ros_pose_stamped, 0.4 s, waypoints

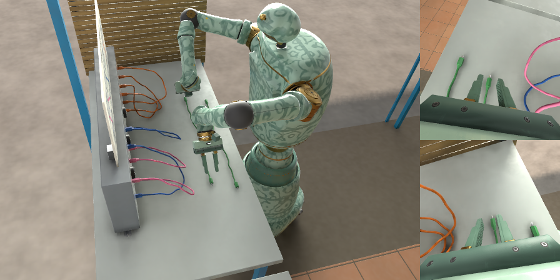R 413 -253 67, -2 -65 -76, -100 2 0, 30. L 417 254 66, -1 64 -77, 100 1 -1, 31. Base. Camera 690 1123 1157, -20 -67 -71, -97 26 3
right_pose: {position: {x: 0.4133, y: -0.2529, z: 0.0670}, orientation: {x: 0.657, y: -0.671, z: 0.240, w: 0.247}}
right_gripper: {position: 0.0296}
left_pose: {position: {x: 0.4165, y: 0.2544, z: 0.0661}, orientation: {x: -0.663, y: -0.666, z: -0.236, w: 0.245}}
left_gripper: {position: 0.0305}
base: {forward: 0.0000, left: 0.0000, turn_left: 0.000}

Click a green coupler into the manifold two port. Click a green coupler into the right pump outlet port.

right_pose: {position: {x: 0.4102, y: -0.2550, z: 0.0175}, orientation: {x: 0.657, y: -0.671, z: 0.240, w: 0.247}}
left_pose: {position: {x: 0.4191, y: 0.2592, z: 0.0172}, orientation: {x: -0.671, y: -0.660, z: -0.236, w: 0.241}}
base: {forward: -0.0001, left: 0.0000, turn_left: 0.000}
